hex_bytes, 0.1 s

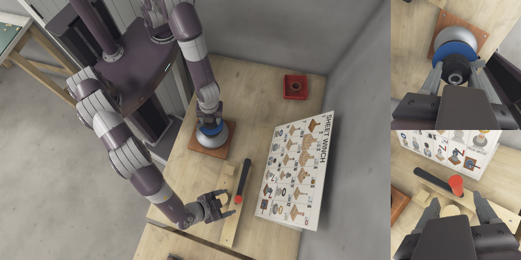R 26 910 62, 68 70 24, 34 0 -94, 70. L -27 829 374, -1 100 0, -100 -1 10, 53. Base. Camera 1033, -10 92 37, 99 11 0

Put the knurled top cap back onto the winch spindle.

8078037FA80080080040980B7FA8037FF803AD6880800800800
